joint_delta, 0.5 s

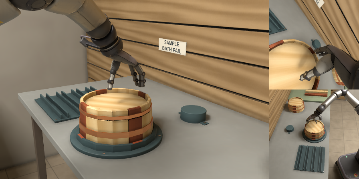R joints 138 49 31 98 -95 -49 63, 566 -269 152, -4 1 -100, 95 -30 -4, 81, tips 13 -10 103, 17 89 104, 3 90 105, -11 90 102. Torso joints 725. Base. Camera -50 -771 380, 76 58 -29, 60 -80 0

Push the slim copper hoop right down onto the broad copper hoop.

R676798394808077480596499t500500500i500500500m500500500r500500500 T499 B500500500
